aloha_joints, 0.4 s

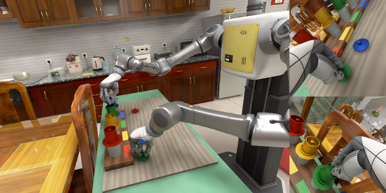R joints 56 28 -41 87 39 -66 26, 794 -67 181, 14 7 -99, 87 46 16, 3, tips 17 39 134, 26 57 136, 6 59 136, -11 46 61. L joints 40 49 -49 101 52 -51 14, 686 199 39, 5 -4 -100, -77 63 -6, 6, tips 17 -39 135, 26 -62 136, 7 -60 136, -11 -44 71. Torso joints 733. Base. Camera 732 712 485, -15 -92 -37, -97 20 -11
[0.693, 0.849, -0.860, 1.758, 0.905, -0.884, 0.251, 0.06, 0.017, -0.039, 0.135, 0.026, -0.062, 0.136, 0.007, -0.060, 0.136, -0.011, -0.044, 0.071, 0.976, 0.489, -0.720, 1.513, 0.684, -1.153, 0.458, 0.03, 0.017, 0.039, 0.134, 0.026, 0.057, 0.136, 0.006, 0.059, 0.136, -0.011, 0.046, 0.061, 0.733, 0.000, 0.000, 0.000]

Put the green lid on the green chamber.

[0.692, 0.848, -0.860, 1.756, 0.904, -0.883, 0.251, 0.00, 0.017, -0.051, 0.131, 0.025, -0.058, 0.134, 0.007, -0.055, 0.133, -0.011, -0.044, 0.068, 0.999, 0.468, -0.739, 1.448, 0.723, -1.177, 0.435, 0.00, 0.014, 0.046, 0.131, 0.025, 0.052, 0.134, 0.006, 0.056, 0.134, -0.011, 0.046, 0.061, 0.733, 0.000, 0.000, 0.000]
